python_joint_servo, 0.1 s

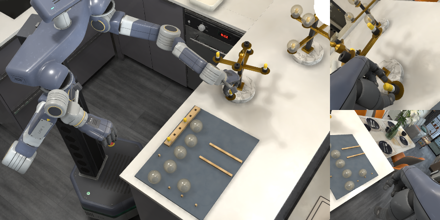R joints 91 90 -36 108 101 -105 12, 343 -373 411, 0 0 -100, 99 15 0, 24, tips 15 20 125, 15 74 126, 6 44 75, -10 40 66, -21 40 59. L joints -1 78 -66 38 25 -98 90, 678 137 167, 0 4 -100, -49 -87 -3, 16, tips 16 -25 124, 16 -69 125, 6 -44 70, -10 -41 62, -21 -40 56. Torso joints 703. Base. Camera 863 -1020 1614, -24 55 -80, 95 31 -8
right.servo_j([1.582, 1.569, -0.622, 1.878, 1.758, -1.835, 0.215])
right.gripper.move(0.024)
right.move_thumb(0.015, 0.020, 0.125)
right.move_index(0.015, 0.074, 0.126)
right.move_middle(0.006, 0.044, 0.075)
right.move_ring(-0.010, 0.040, 0.066)
right.move_little(-0.021, 0.040, 0.059)
left.servo_j([-0.014, 1.364, -1.153, 0.657, 0.433, -1.707, 1.579])
left.gripper.move(0.016)
left.move_thumb(0.016, -0.025, 0.124)
left.move_index(0.016, -0.069, 0.125)
left.move_middle(0.006, -0.044, 0.070)
left.move_ring(-0.010, -0.041, 0.062)
left.move_little(-0.021, -0.040, 0.056)
torso.move(0.703)
base.move(0.000, 0.000, 0.000)

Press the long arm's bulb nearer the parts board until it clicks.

right.move_thumb(0.016, 0.020, 0.124)
right.move_index(0.014, 0.074, 0.126)
left.servo_j([-0.014, 1.365, -1.153, 0.659, 0.433, -1.709, 1.579])
left.move_thumb(0.016, -0.026, 0.124)
left.move_index(0.016, -0.070, 0.125)
left.move_middle(0.006, -0.044, 0.073)
left.move_ring(-0.010, -0.041, 0.064)
left.move_little(-0.022, -0.040, 0.058)
